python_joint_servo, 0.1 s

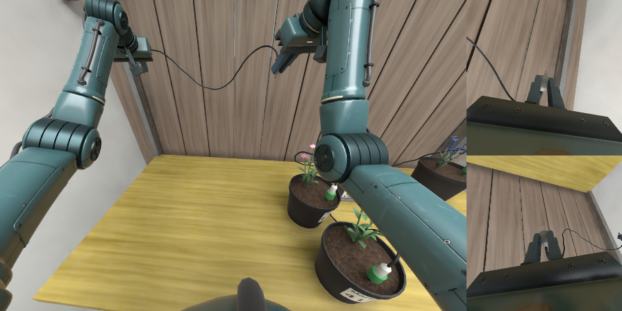R joints 88 -11 2 65 12 -110 -11, 636 -78 496, 61 35 -71, -50 87 0, 14. L joints 90 22 -24 53 16 -85 18, 718 386 483, 77 28 -57, -34 94 0, 14. Torso joints 402. Base. Camera 117 8 547, 82 7 -57, 9 -100 0
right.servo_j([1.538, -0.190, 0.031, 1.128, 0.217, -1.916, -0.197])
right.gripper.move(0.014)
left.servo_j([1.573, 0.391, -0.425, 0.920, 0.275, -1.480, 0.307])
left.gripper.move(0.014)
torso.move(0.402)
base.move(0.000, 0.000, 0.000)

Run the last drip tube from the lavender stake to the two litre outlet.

right.gripper.move(0.000)
left.gripper.move(0.000)
base.move(-0.004, -0.027, -0.012)
